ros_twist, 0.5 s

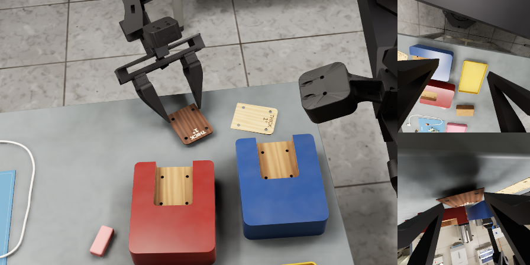R 527 -150 23, -39 68 -62, -87 -49 1, 55. L 269 96 236, 1 0 -100, -3 100 0, 66. Camera 450 473 810, 5 -59 -81, -100 -2 -5

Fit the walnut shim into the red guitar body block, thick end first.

right_twist: {linear: {x: 0.009, y: 0.013, z: 0.052}, angular: {x: -0.02, y: -0.03, z: -0.31}}
right_gripper: {position: 0.052}
left_twist: {linear: {x: 0.000, y: 0.000, z: 0.000}, angular: {x: 0.00, y: 0.00, z: 0.00}}
left_gripper: {position: 0.066}
